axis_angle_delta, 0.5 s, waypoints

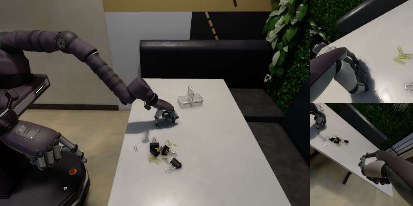R 540 -400 216, 0 0 -100, 100 0 0, 0, tips 35 89 106, 29 118 141, 6 32 67, -9 29 61, -21 30 56. L 845 2 -4, 8 -11 -99, -97 -25 -5, 8, tips 16 -24 121, 16 -60 123, 6 -35 80, -9 -32 70, -22 -32 63. Camera 827 -711 634, -4 82 -57, 100 4 -1

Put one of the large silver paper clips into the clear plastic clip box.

right position: 0.0 0.0 0.0; thumb: 0.0 0.0 0.0; middle: 0.0 0.0 0.0; ring: 0.0 0.0 0.0; little: 0.0 0.0 0.1
left position: 0.0 0.0 -0.8; rotation: 0.11 -0.99 0.01 0.1; gripper: 0.8; thumb: 0.0 -0.2 0.1; index: 0.0 0.3 0.0; middle: 0.0 0.0 0.0; ring: 0.0 0.0 0.0; little: 0.0 0.0 0.0
